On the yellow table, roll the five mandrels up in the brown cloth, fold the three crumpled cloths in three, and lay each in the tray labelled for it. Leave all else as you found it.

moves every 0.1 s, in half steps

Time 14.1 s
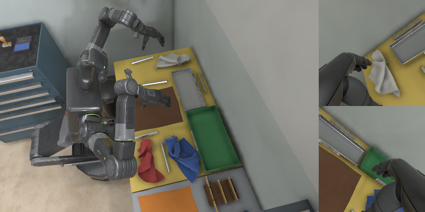C559 R483712377500600500597500524096t515488623i521606624m504606625r487607622l472604602e452698300 L478713475500600500403500477096t515512623i521394624m504394625r487393622l472396602e409698526

R497498500 L497498500
B500495500
B500482500
B500465500
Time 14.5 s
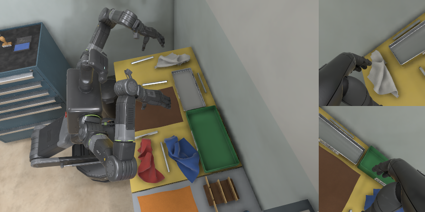C559 R483712374500600499597500524096t515488623i521606624m504606625r487607622l472604602e452698297 L478714473500600499403500476096t515512623i521394624m504394625r487393622l472396602e410698523

B500453500
B500450500
B500455500
B500469500
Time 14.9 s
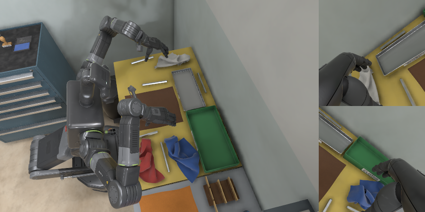C559 R488713352499600500597500523096t515488623i521606624m504606625r487607622l472604602e457699279 L483713451499600501403500477096t515512623i521394624m504394625r487393622l472396602e414698505

B500486500
hold
hold
hold
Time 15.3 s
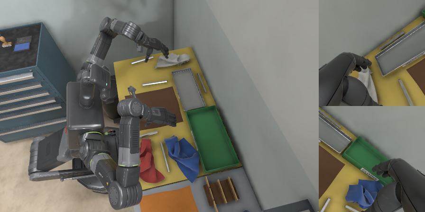C559 R488712353500600499597500524096t515488623i521606624m504606625r487607622l472604602e458698276 L483713452500600500403500476096t515512623i521394624m504394625r487393622l472396602e414699502

hold
hold
hold
hold
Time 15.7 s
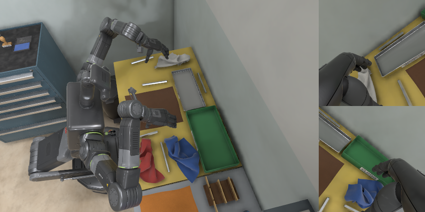C559 R489712352500600500597500524096t515488623i521606624m504606625r487607622l472604602e458699275 L484713450500600500403500477096t515512623i521394624m504394625r487393622l472396602e415698501

hold
R496492499 L496492499
R493478499e511498506 L493478499e511500497
R492462497500500497500e515488510 L492460497500500497500e516494496
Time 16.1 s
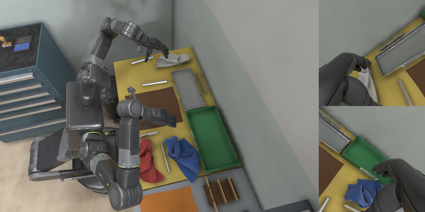C559 R488711352500600500597500524096t515488623i521606624m504606625r487607622l472604602e458698276 L483712451499600500403500476096t515512623i521394624m504394625r487393622l472396602e415698501

R492448500e510474510 L493446499e513480493
R493440499e507468513 L493438499e511472489
R496442499500500500500e504466513 L496442501e509470486
R500450500e500466508 L500450500e504470487
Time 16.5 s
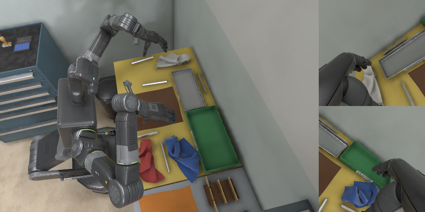C559 R487699352501600500597499524096t515488623i521606624m504606625r487607622l472604602e460692278 L482699450501600500403501477096t515512623i521394624m504394625r487393622l472396602e417693499

R500460500e496468504 L500460500501500499500e500472492
R499464501e494468503 L497464500e499472493
R497458500e494466503 L497460500e497468491
R497454500e493462504 L497456500500500500500e497466489
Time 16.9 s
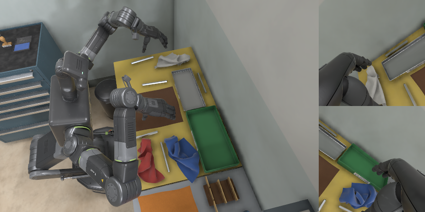C559 R487691352501600500597499524096t515488623i521606624m504606625r487607622l472604602e458686279 L482692450501600500403501477096t515512623i521394624m504394625r487393622l472396602e417688498

R497458500e494466503 L499458499e499468490
R500460500e493464504 L500460500e500468489
R501462501e493466501 L501462501e499468490
R501460501e492464500 L500460500e499468490
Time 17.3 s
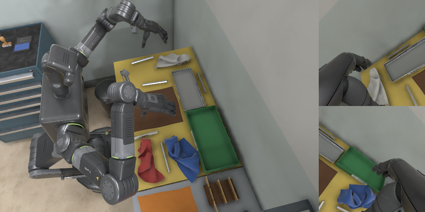C559 R487685352501600500597499524096t515488623i521606624m504606625r487607622l472604602e457679279 L482685450501600500403501477096t515512623i521394624m504394625r487393622l472396602e416681496

R500458500e493462504 L500458500500500500500e499468487
R500452500e493458504 L500452500e502466484
R501456501e494462506 L501458501500500503500e503472486
R503468503501500501500e496468504 L501470501e504480487
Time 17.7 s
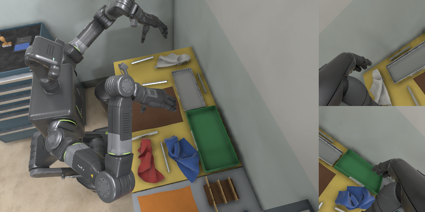C559 R488676352501600500597499524096t515488623i521606624m504606625r487607622l472604602e455671280 L483677450500600500403500477096t515512623i521394624m504394625r487393622l472396602e416675493

R504482501500500503500 L504484501e507498490
R503494500 L501496501e511510492
Le507508496
R497498500
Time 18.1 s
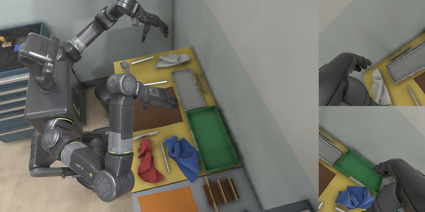C559 R489675352499600500597501524096t515488623i521606624m504606625r487607622l472604602e455669280 L484676451499600500403499477096t515512623i521394624m504394625r487393622l472396602e418676492

hold
hold
R497504494t500502501i500498501m500498500r500498500l500499501 L496498499500506500500t500498501i500502501m500502500r500502500l500501501
R499512490t500507501i500493501m500492500r500492500l500495503 L499500499500512500500t500493501i500507501m500508500r500508500l500505503e493500507
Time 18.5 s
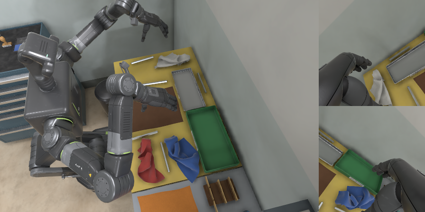C559 R489675352500600500597500524096t515488623i521605624m504606625r487606622l472604602e455669280 L483676451500600500402500478096t515512623i521395624m504394625r487393622l472396602e417675492

R502520484t500511501i500489501m500488500r500488500l500492504e486504477 L497502497500518500500t500489501i500511501m500512500r500512500l500508504e484494513
R502524482t500512501i500487500m500488500r500488500l500492504e482504473 L496504496500522500500t500488500i500513500m500512500r500512500l500508504
R500526477t500512500i500489500m500488500r500488500l501492504 L493506496499528499500t500488500i500511500m500512500r500512500l501508504
R499536476t500512500i500488500m500488500r500488500l501493503 L493516496499532499500t500488500i500512500m500512500r500512500l501507503
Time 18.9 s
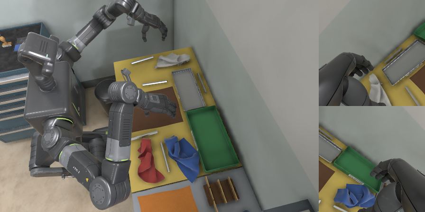C559 R489681348500600500597500524071t515504625i521589625m504590625r488590622l472594608e452671275 L483678450500600500400500495070t515496624i521411625m504410625r488410622l472406608e415675494

R502542473t500512500i500488500m500488500r500488500l501490502 L494518497500534500500t500486500i500512500m500512500r500512500l501510502
R503546472t500512500i500488500m500488500r500488500l500488501 L496524496500538500500t500487500i500512500m500512500r500512500l500512501
R502550470t500511500i500488500m500488500r500488500l500489500 L494530494500540500500t500489500i500512500m500512500r500512500l500511500
R502552470t500509500i500488500m500488500r500488500l499489500 L494536494499542499500t500491500i500512500m500512500r500512500l499511500
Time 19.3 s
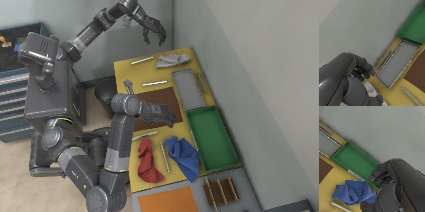C559 R490690342500600500597500524042t515518625i521574626m504575625r488575622l473579609e448676269 L482683449500600500402500520040t515481624i521426626m504425625r488425622l473421609e413681496

R502554470499498499500t500509500i500495500m500493500r500495500l500489500 L493538496499542499500t500491500i500505500m500505500r500505500l500511500
R502554473t500508500i500495500m500495500r500495500l500496500 L493544496500542500500t500498500i500505500m500505500r500505500l500504500
R502556476t500503500m500497500r500497500l500495500 L493548496500540500500t500497500i500502500m500503500l500504500
R502556476i500498500m500499500 L493552496500540500500m500501500
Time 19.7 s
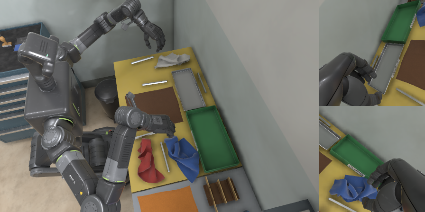C559 R491700338500600499597500525028t515525625i521568626m504568625r488569622l473572609e443682263 L482691448500600500410500543030t515477624i521432626m504431625r488431622l473428609e411688499

R500556477t500505498i500496499m500497499 L493554496500538500500t500490498i500506499m500503499
R500556477t500502500i500499500m500499500 L493556496500538500500t499500500i500501500m500501500
R500558480t500504500i500498500m500499500 L492560497499538501500t500494499i500503499m500503499
R500556483t500506499i500497499m500499500 L492562497499538501500t500503501i500497500m500499500
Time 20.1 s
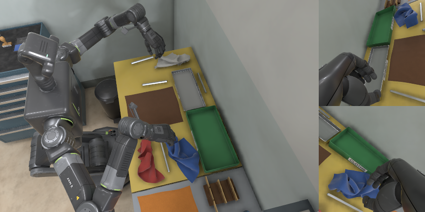C559 R491713333500600499597500524023t515528624i521565625m504567625r488567622l472569609e438687258 L480703447500600500426500567021t515471624i521436625m504434625r488432622l472430609e409695500

R500556486t500499500i500501500m500501500 L493566499500536500500m500499500
R499556487m500501500 L494568497499536499500
R499558490m500501500 L492568497499536499500
R497558491 L492570497500536500500
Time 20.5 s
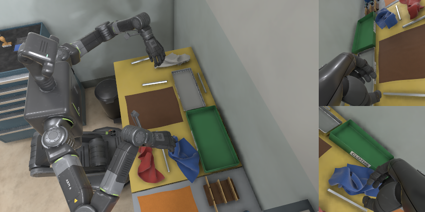C559 R491724331500600499597500525025t515527624i521566625m504567625r488567622l472569609e434690255 L479717446500600500444500583026t515473624i521433625m504432625r488432622l472430609e408703500

R499558493 L493572499500534500500
R499558493 L494574497500534500500
R497556494 L493572499500532500500
R497554494 L493568499500530500500
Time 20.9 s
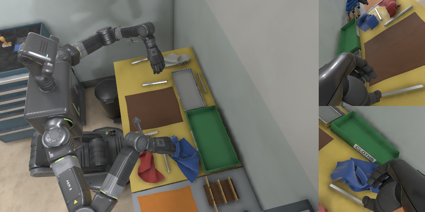C559 R491736329500600499597500524025t515527624i521566625m504567625r488567622l472569609e431693253 L479731446500600500464500593026t515473624i521433625m504432625r488432622l472430609e407710498

R499548496 L492566500500526500500
R497546497 L493566499500524500500
R499540499 L493564499500520500500
R497534500 L494560500500516500500
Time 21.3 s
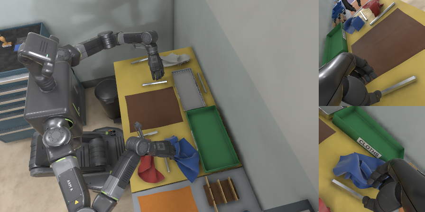C559 R491744329500600500597500525025t515527624i521566625m504567625r488567622l472569609e430695253 L478743446500600500477500597026t515473624i521433625m504432625r488432622l472430609e407716497

R499526499 L496550501501512499500
R497520500 L496540501501510499500
R497512500 L497522500500506500500
L497508500
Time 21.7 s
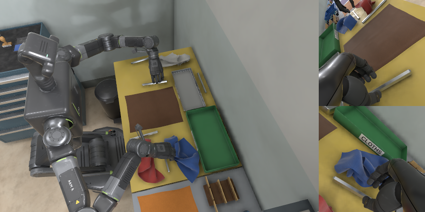C559 R491749329500600500597500524025t515527624i521566625m504567625r488567622l472569609e430696253 L477751446500600500484500599026t515473624i521433625m504432625r488432622l472430609e406719496

hold
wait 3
R497494500 L497496500
hold
hold
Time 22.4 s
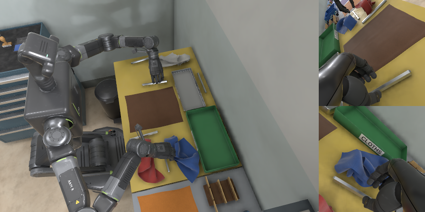C559 R491749329500600500597500524025t515527624i521566625m504567625r488567622l472569609e430696253 L477751446500600500484500599026t515473624i521433625m504432625r488432622l472430609e406719496

hold
R499498501
R499502501 L499502501
R499508501 L499506501
R499510501 L499510501
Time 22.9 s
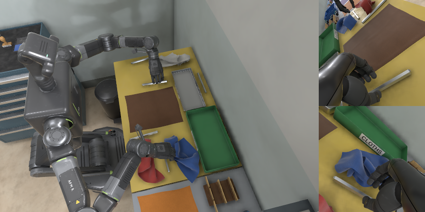C559 R491750329500600499597500524025t515527624i521566625m504567625r488567622l472569609e430696253 L477752446500600500484500599026t515473624i521433625m504432625r488432622l472430609e406720496

R499512501 L499510501500502500500
R499510501 L499510501e497498503
R497510500 L497510500
R499510501 L499510501
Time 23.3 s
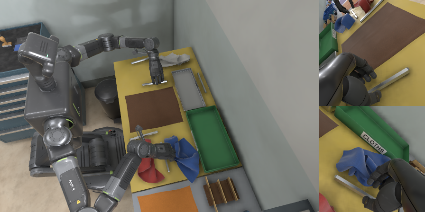C559 R491752329500600500597500525025t515527624i521566625m504567625r488567622l472569609e430697253 L477754446500600500485500599026t515473624i521433625m504432625r488432622l472430609e406720496

R499510501 L499510501
R499510501 L499510501
R497510500 L499510501
R499510501 L499510501
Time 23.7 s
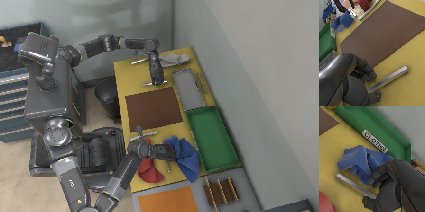C559 R491754329500600499597500524025t515527624i521566625m504567625r488567622l472569609e430698253 L477757446500600500485500599026t515473624i521433625m504432625r488432622l472430609e406721496

R499510501 L499510501
R500510500 L499508501
R500510500501500499500 L499510501
R499512501 L497510500
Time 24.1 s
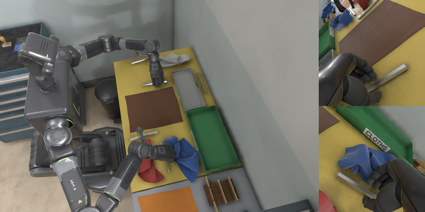C559 R492756329500600500597500525025t515527624i521566625m504567625r488567622l472569609e430699253 L477758446500600500485500599026t515473624i521433625m504432625r488432622l472430609e405721495

R497512500 L497510500
R499496501 L499498501
R500490500 L499498501
hold
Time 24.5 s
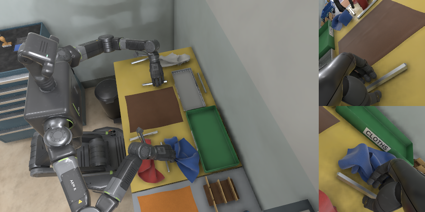C559 R492757329501600500597499524025t515527624i521566625m504567625r488567622l472569609e430699253 L477759446500600500485500599026t515474624i521433625m504432625r488432622l472430609e406722495

R497498500
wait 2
R497500500 L497498500500500497500
R497504500
R499506501499500501500
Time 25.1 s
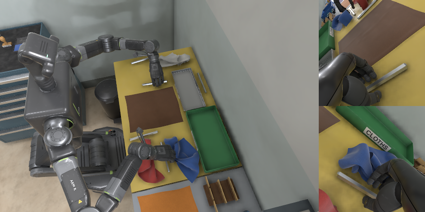C559 R491757329501600500597499524025t515527624i521566625m504567625r488567622l472569609e430699253 L477759446500600500485500599026t515474624i521433625m504432625r488432622l472430609e405722495

R499506501 L499498499
hold
hold
hold
Rt500502500i500497500m500498500r500497500l500497500 Lt500497500i500502500m500502500r500503500l500503500
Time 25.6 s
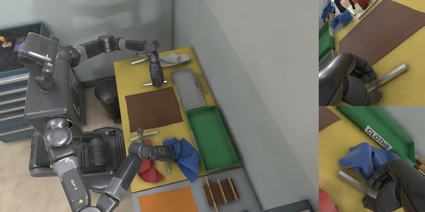C559 R491759329500600500597500524025t515527624i521566625m504567625r488567622l472569609e430699254 L477759446501600500485500599026t515474624i521433625m504432625r488432622l472430609e405722495

Rt500505500i500495500m500495500r500495500l500494500 L499498501t500495500i500504500m500504500r500505500l500505500
Rr500495500 Lt500495500m500504500r500505500l500505500
Rt500504500i500495500m500495500r500495500l500494500 Lt500495500i500504500m500504500r500505500l500506500
Rt500503500i500495500m500495500r500495500l500494500 Lt500495500i500504500m500504500r500505500l500506500
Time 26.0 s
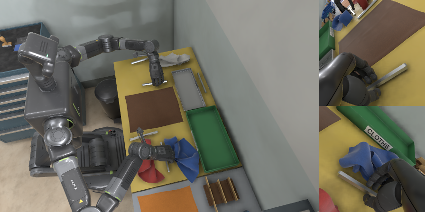C559 R491759329500600500597500524014t515532624i521561625m504562625r488561622l472562610e430699254 L477759446501600500485500599016t515468625i521437625m504437625r488438622l472437609e405722495

Rt500503500i500495500m500495500r500495500l500494500 Lt500495500i500504500m500504500r500505500l500506500
Rt500504500i500495500m500495500r500495500l501494500 Lt500495500i500504500m500504500r500505500l500506500
Rt500504500m500495500r500495500l501494500 Lt500495500i500504500m500504500r500505500l501506500
Rt499500500i500498500m500499500r500494500 Lt500499499i500499500m499500500
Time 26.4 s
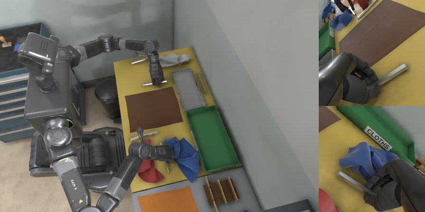C559 R491758329500600500597500524008t515534625i521557626m504557626r488556622l472555610e430699254 L477759446501600500485500599010t515465625i521441625m504441625r488443622l472443610e405722495

Rt500506498i500496498m500499499l500498500 Lt500492497i500502499m500501499r500502499l501500500
Rt501507497i500496498 Lt501491497i500503499r500502499
Rt501510497i500495498m500497499l500499500 Ll500499500
Rt501509498r500498499 Lm500502499
Lt500493498
Rr500497499 Lm500502500
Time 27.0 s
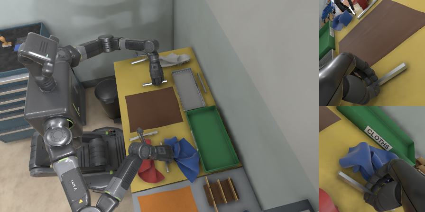C559 R491758329500600500597500525006t515534624i521555625m504556625r487553622l473552610e430699254 L477759446501600500485500599008t515464624i521441625m504441625r487444622l473444610e405722495

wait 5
R497496500 L497496500
R497490500 L497492500
R499482499 L497486500
R500476500r501497499l500499500 L499482501i500504499
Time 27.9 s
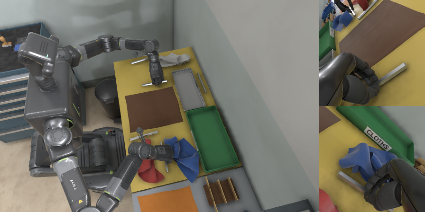C559 R491757329500600500597500525001t516538624i521554625m504555625r487551622l473552610e430699253 L477758446501600500485500599005t515461624i521442625m504442625r487445622l473444610e405721496

R499472501 L499480501
R499470501t500503499i499497500m500499500l500501500 L500480500t500497499
R497468500t500504499 L499478499t500497499m500501499l500501500
R499474499t499500502i500498501m500497501r500502500 L499480499t500503502i500500501m500503500r500503500l500503500
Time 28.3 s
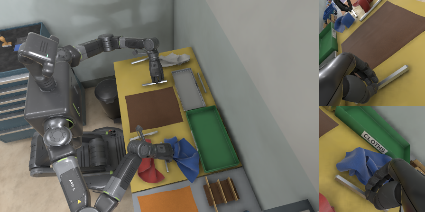C559 R491752329500600500597500525000t516541623i521552625m504553625r488549621l473552610e430698253 L477754446501600500485500599000t515457622i521445624m504443625r487445621l473444610e406720496

Lt500502502i500502501m500504501r500504500
R499494501t500502501 Lt500501502i500503501
Rt501506498i500495498m500498499 Lt500498501i500505500m500505500
Rt501512495i499493497m500497498 Lt500495499i500503499m500502499
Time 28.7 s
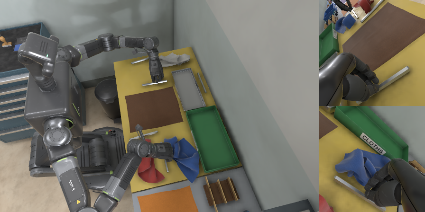C559 R491750329500600500597500524000t515541625i521552626m504551625r488551621l473553610e430697253 L477753446501600500485500599000t515459625i521447626m504447626r487449621l473447610e406720496

Rt501514495i499491497m500496498 Lt501488496i499507497m500504498
R497496500t501505499i499496499m500499500 Lt502482493i499510496m500505498
R497486500t501503499i500496499 Lt501492497i499506498m500502499
R497476500t501502499i500497499 Lt501498499i500504499m500501500
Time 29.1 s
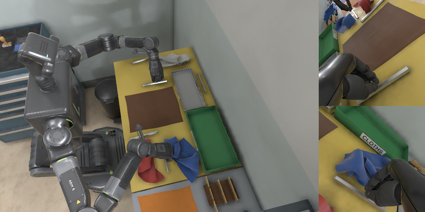C559 R491750329500600500597500524000t515542624i521552626m504550625r488551621l473553610e430697253 L477753446501600500485500599000t514455624i521447626m504450625r487449621l473447610e406720496

R499470499t501502499i500498499 Li500503499
R499472499t501503499i500497499
Rt501504499
R499490501
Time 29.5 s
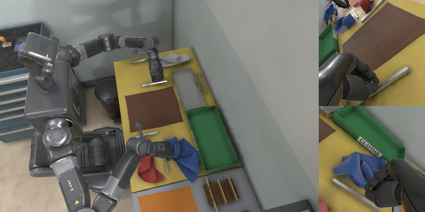C559 R491745329500600500597500524000t515542624i522551626m504550625r488551621l473553610e430696253 L477753446501600500485500599000t515457624i522448626m504449625r487449621l473447610e406720496

hold
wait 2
Rt500503499
Lt500502500i500496501m501502498
Lt499518503i500480504m501509486r501507493l501503498
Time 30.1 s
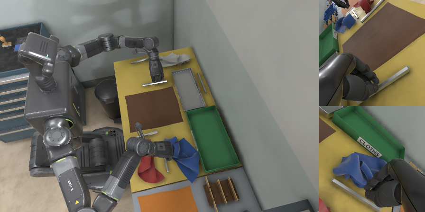C559 R491745329500600500597500524000t515542624i522551626m504550625r488551621l473553610e430696253 L477753446501600500485500599000t515457624i522447626m504450625r487449621l473447610e406720496

Rt501504499i499497499 Lt499536503i499463502m502513468r503516474l507513487
Lt498541501i496459499m501507459r503514455l509518467
Lt502537497i497469496m501498465r501502455l506510457
Lt502524496i495480495r499494473l499501465
